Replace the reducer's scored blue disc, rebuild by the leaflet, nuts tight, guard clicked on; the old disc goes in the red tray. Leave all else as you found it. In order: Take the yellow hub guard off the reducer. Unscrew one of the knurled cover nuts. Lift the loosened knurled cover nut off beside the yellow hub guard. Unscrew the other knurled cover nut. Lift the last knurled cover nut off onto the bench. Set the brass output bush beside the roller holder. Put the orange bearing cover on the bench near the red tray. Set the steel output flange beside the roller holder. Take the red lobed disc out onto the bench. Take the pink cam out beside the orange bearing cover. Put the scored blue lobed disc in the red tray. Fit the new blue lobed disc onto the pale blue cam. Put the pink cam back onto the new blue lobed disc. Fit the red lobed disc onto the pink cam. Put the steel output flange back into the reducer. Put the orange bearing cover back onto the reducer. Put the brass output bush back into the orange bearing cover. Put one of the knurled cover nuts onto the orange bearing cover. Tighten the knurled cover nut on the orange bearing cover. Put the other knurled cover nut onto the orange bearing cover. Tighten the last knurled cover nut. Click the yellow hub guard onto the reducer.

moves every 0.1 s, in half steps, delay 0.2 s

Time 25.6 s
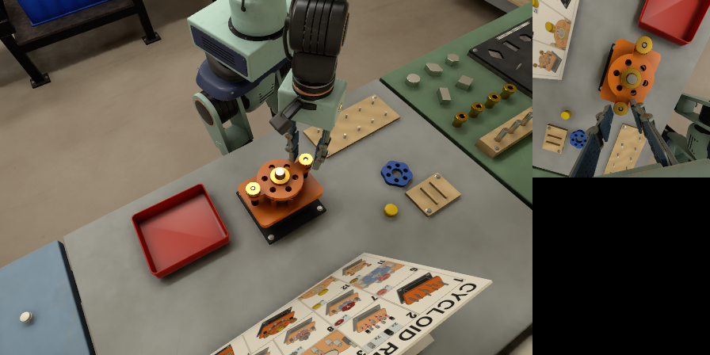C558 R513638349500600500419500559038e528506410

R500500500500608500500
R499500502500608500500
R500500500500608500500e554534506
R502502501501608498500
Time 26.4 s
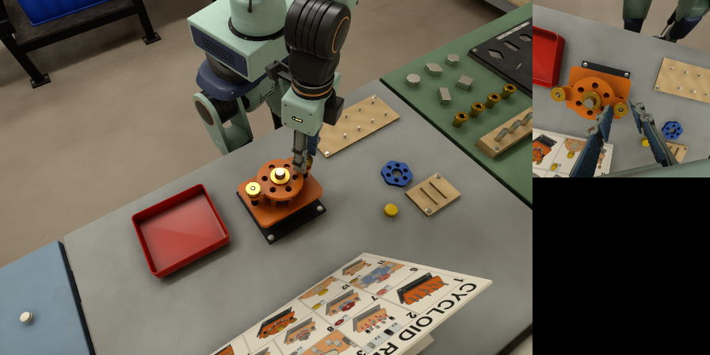C558 R513638349500600500558500581038e547517413

hold
hold
hold
R500502500500492500462
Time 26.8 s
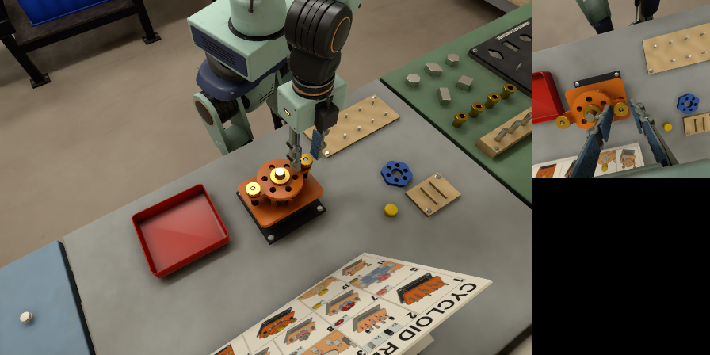C558 R513638349500600500584500554038e554523414

R500500500500478500500
R500500500500444500500
R502500501500410500500
R502500501500394500500
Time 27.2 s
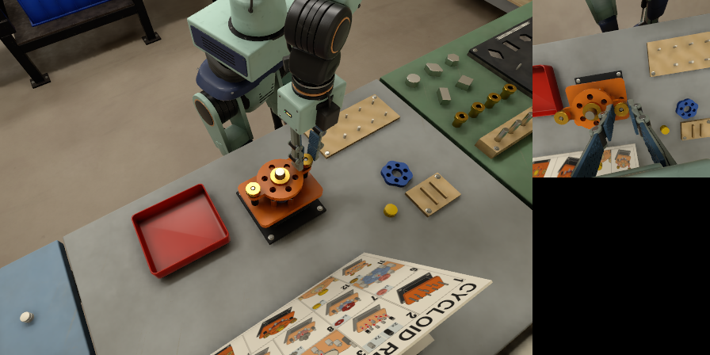C558 R513638349499600500576500565028e553522414

R502500501500392500500e452464495
R502500501500390500500
R501500503500390500500
R501500503500392500500
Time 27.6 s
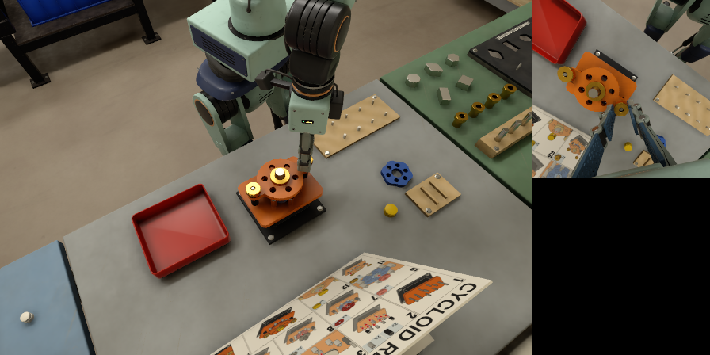C558 R513638349499600500507500600028e543514413

R501500503500390500500
R501500503500390500500e453478494
R501500503502392501500
R501498503502392501500
